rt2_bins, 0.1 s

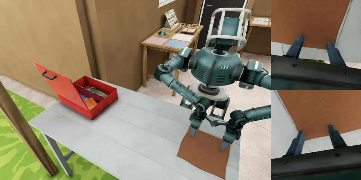R 433 30 43, 0 0 -100, 100 -5 0, 57. L 434 199 43, 0 -1 -100, -100 5 0, 56. Base. Camera 1144 82 833, -66 -45 -60, -55 84 -2

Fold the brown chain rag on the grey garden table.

0 138 128 133 128 129 131 117 138 129 132 127 129 132 116 128 128 128
